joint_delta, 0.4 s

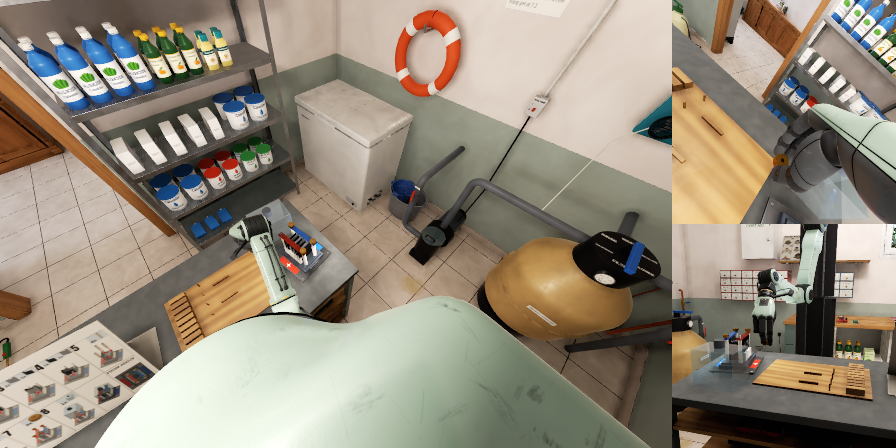R joints 15 14 97 14 -76 -22, 650 -88 154, 0 0 -100, 99 14 0, 16, tips 19 37 148, 31 71 150, 8 73 150, -13 52 68. Torso joints 831. Base. Camera 84 -49 940, 43 -39 -82, -67 -74 0

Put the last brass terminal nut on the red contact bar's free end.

R586551463628398272486t501508498i500497499m500496498r500500501 B500500500
